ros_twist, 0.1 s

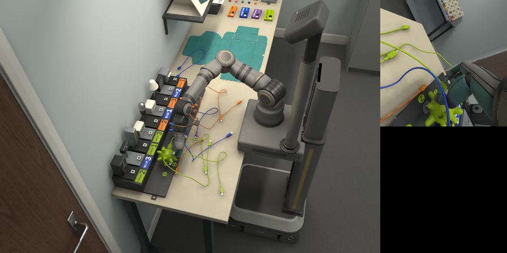R 418 333 101, 19 13 -97, -23 97 8, 5, tips 15 26 91, 15 51 92, 5 37 54. Base. Camera -5 1250 1491, 23 -60 -77, -96 -28 -7

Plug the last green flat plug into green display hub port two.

twist: {linear: {x: 0.008, y: -0.001, z: -0.014}, angular: {x: -0.13, y: 0.05, z: 0.09}}
gripper: {position: 0.000}
thumb: {thumb_x: 0.000, thumb_y: 0.000, thumb_z: 0.000}
index: {index_x: 0.000, index_y: 0.000, index_z: 0.000}
middle: {middle_x: 0.000, middle_y: 0.000, middle_z: 0.000}
cmd_vel: {linear: {x: 0.000, y: 0.000}, angular: {z: 0.00}}
